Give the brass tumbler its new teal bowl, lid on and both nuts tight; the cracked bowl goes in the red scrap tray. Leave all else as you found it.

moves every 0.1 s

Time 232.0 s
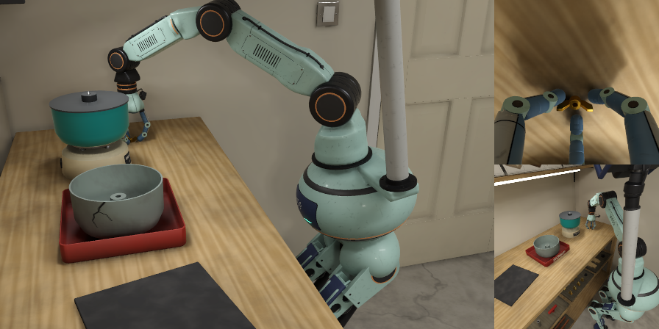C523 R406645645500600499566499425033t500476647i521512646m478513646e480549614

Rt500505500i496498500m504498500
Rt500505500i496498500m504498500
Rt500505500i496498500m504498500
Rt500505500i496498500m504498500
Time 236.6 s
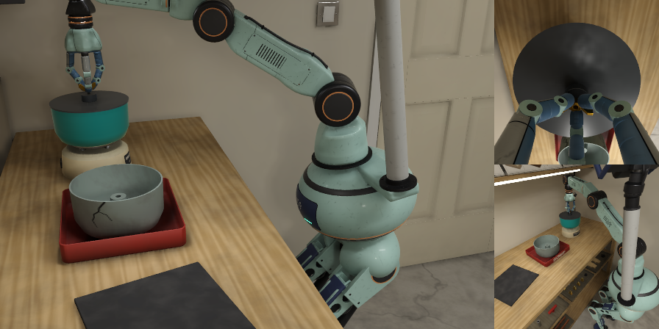C523 R394589590500600499598500481010t500488647i509505646m486508647e479545590

R500502500t499511494i490495494m515489491
R500503500
R500503500
R500502500
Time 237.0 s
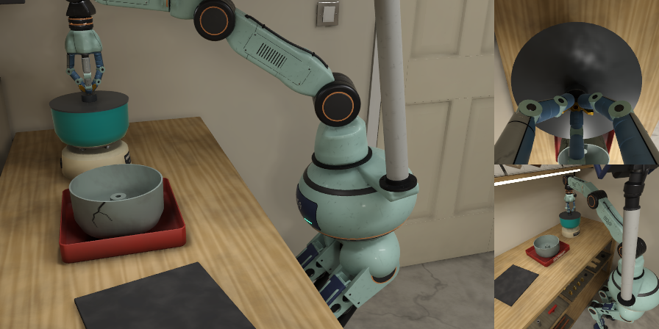C523 R394589590500600499598500481010t500488646i509505646m486508647e479545590

hold
R500500500t499511495i491495495
Rt499511495
Rt499511494
Rt499511494
Rt499511494
Rt499511494
R500500500501507500500t499511495
R501501500501528500500t499511495
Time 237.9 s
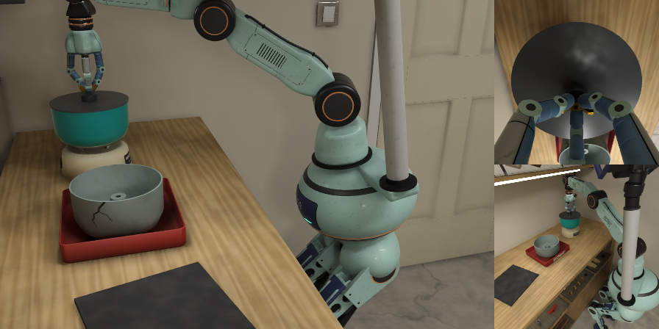C523 R394589590500600500597500477010t500488646i509505646m486508647e479545590

R501501500501547500500t499511495
R501501500501555500500t499511495i491497496
R501501500500557500500t499512494
R502501500500557500500t499511494
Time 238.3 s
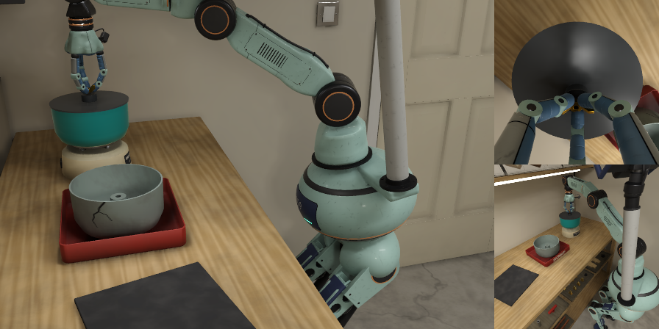C523 R394589590500600501554500416010t500488646i510505646m487509647e479544589

R501501499500557500500t499511494
R501501499500557500500t499511494
R501501499500557501500t499511495
R501501499500556501500t499511495m514487491
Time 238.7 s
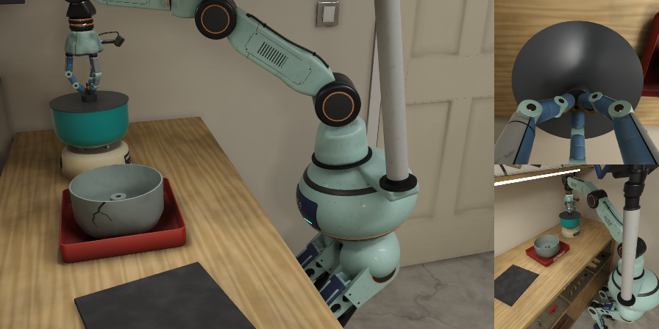C523 R394589589500600501472501404010t500488646i510505646m487509647e480543589

R500501499500556500500t499511495
R500501499500557500500t499511495
R500501499500558500500t499511495i490497495
R500501500500557501500t499510495
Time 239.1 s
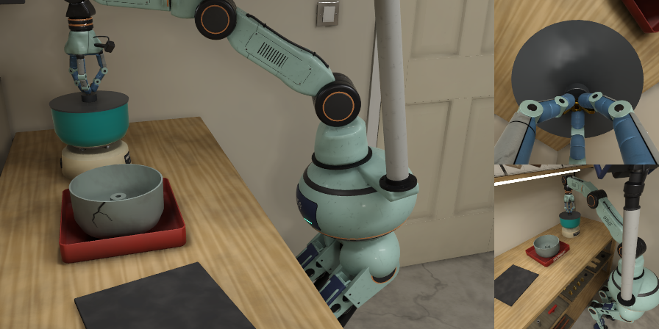C523 R394589589500600501409501458010t500489646i510505646m487510647e479544589

R499501500500556501500t499510495
R499501500499556501500t499510495
R499501500499557501500t499510495
R499501500500557500500t499510495
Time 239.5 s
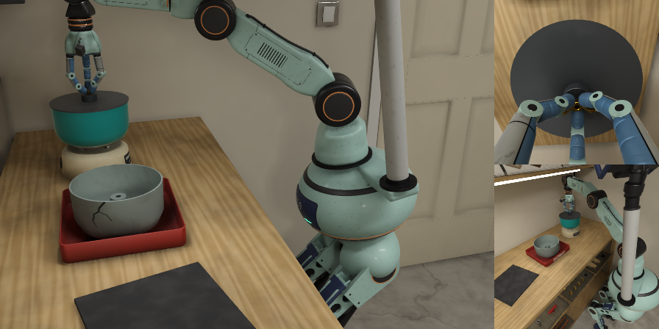C523 R394589589500600500408500540010t500489646i511505647m487509647e479544589

R499501501500557500500t499510495
R499501501500557501500t499510495i488498494m514486490
R499501501500557501500t499510495
R499501502500557501500t499510495i487498494
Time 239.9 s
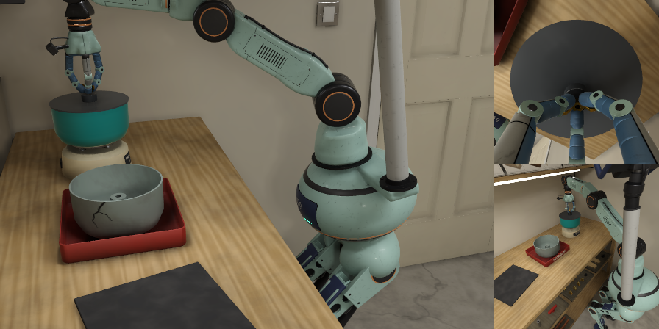C523 R394590589500600501469499595010t500489646i512505647m487508646e478545589

R499501502500557501500t499509495m514488491
R500501502500558500500
R500501502500557500500
R501501502500557501500
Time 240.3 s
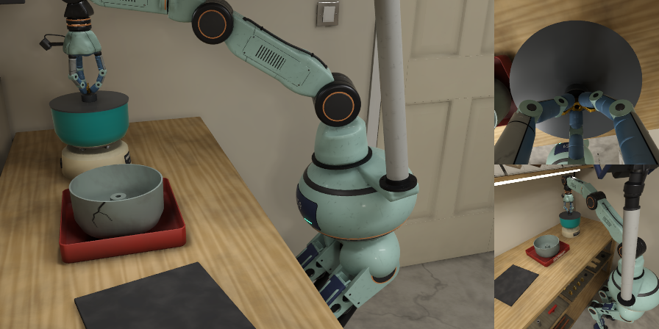C523 R393590589501600501551499586010t500488646i511505646m487507646e478547589

R501501502500557501500t499507497i491499497m510493495
R501501502500557500500t500502499i498500499m503499499
R501501501500549500500t500499500i501501500m499501500
R501501501500528500500t500497500i503503500m497502500
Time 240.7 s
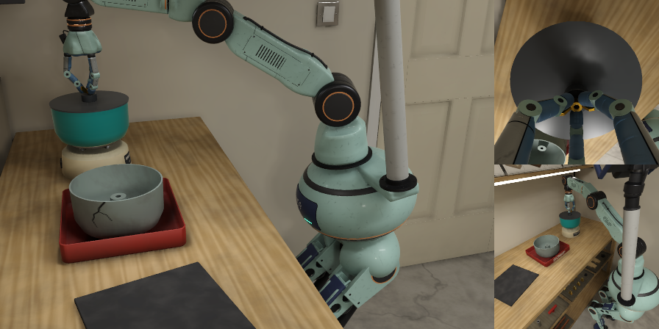C523 R393590590500600500598499522012t500487647i513504646m486508647e478546589

Rt500493499i506505500m494503499
R501501500t500479499i518514500m482510499
R501500500500500500500t500481500i519516500m485508500
Rt500488500i516513499m491505500
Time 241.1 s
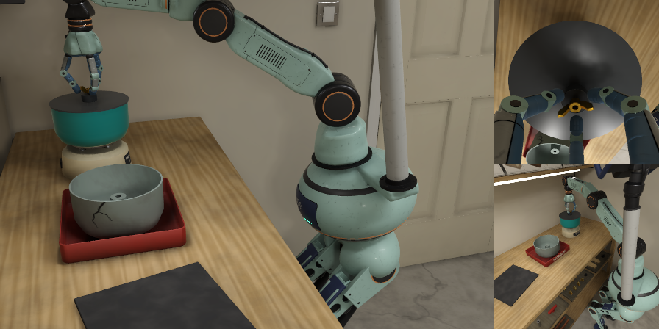C523 R394590590501600500599499514044t500469646i526514646m473515646e479545589

Ri504504500
R499500500500493500500i498499500m501500500
R500500500500472500500i496497501
R500500499500452500500
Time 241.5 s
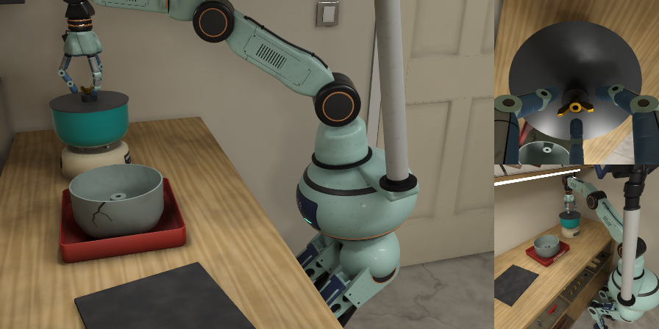C523 R394590590501600500597499523052t500467646i530518646m471516646e479545589

R500500499500445500500
R500500500500444500500
R500500500500443499500
R500500500500444499500
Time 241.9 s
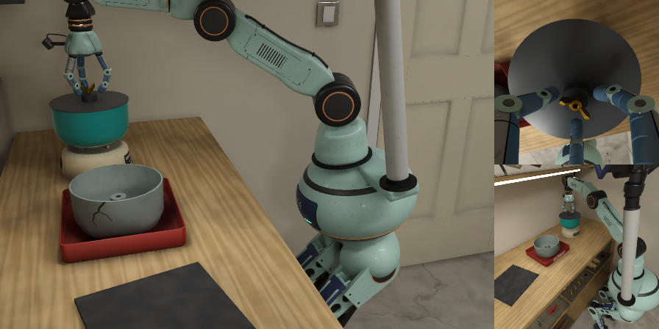C523 R394590590500600500540499592050t500467646i528517647m472516646e479545589

R500500500500444499500
R500499500500443500500
R500500500500443500500
R501500500500444499500
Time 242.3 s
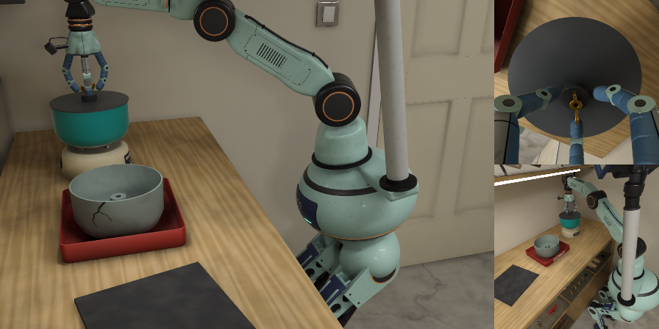C523 R394590590500600500468500595050t500467646i528516647m472516646e479545589

R501500500500444499500
R500500500500443499500
R500500500500444500500
R500500499500443500500
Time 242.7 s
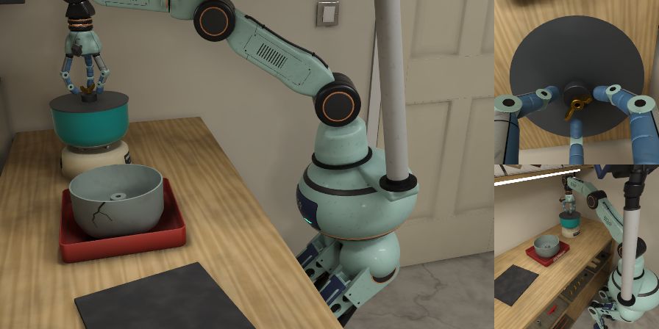C523 R394590590500600500404500529050t500467646i528516647m472516646e479544589

R500500500500444499500
R500500500500443499500
R500500500500444499500
R501500500500444499500
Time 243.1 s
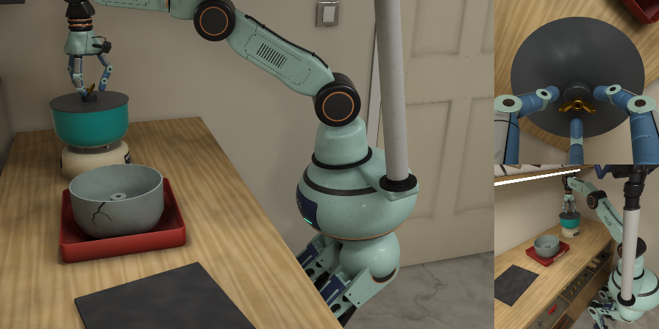C523 R394590589500600500415500448050t500467646i528516647m472516646e479545589

R500500500500444500500
R500500500500444500500
R500500499501443500500
R500500499501444499500
